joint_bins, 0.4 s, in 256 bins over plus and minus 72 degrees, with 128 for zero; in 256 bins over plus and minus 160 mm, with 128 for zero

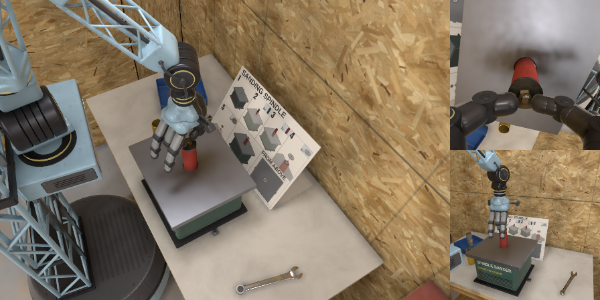R joints 79 5 60 138 -6 40 144, 428 -136 320, 0 0 -100, -93 -37 0, 13, tips 0 -20 158, 30 96 176, 0 17 161, -30 95 176. Torso joints 505. Camera 265 -768 1183, 23 53 -81, 93 -37 2

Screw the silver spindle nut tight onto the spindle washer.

140 130 141 128 124 129 66 40 128 125 128 128 146 117 128 133 127 128 146 118 128
